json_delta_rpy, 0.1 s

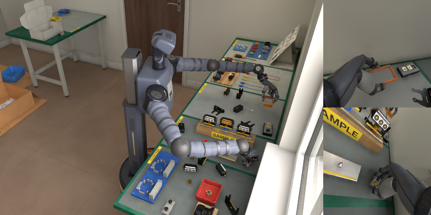R 605 -290 19, 10 -6 -99, 53 85 0, 18, tips 15 28 124, 23 61 126, 6 61 125, -10 40 64, -21 39 58. L 743 225 112, -8 -57 -82, -99 14 0, 48, tips 16 -14 124, 24 -77 125, 6 -77 125, -10 -43 55, -22 -42 50. Base. Camera 383 -1481 1208, -17 79 -58, 98 20 -1

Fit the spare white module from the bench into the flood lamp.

{"right": {"position": {"x": 0.2, "y": -0.1, "z": 0.8}, "grip": 0.03, "index": {"index_x": -0.3, "index_y": -2.1, "index_z": -0.1}, "middle": {"middle_x": 0.4, "middle_y": -1.8, "middle_z": -0.3}, "ring": {"ring_x": 0.0, "ring_y": 0.0, "ring_z": -1.8}}, "left": {"grip": 0.35}}
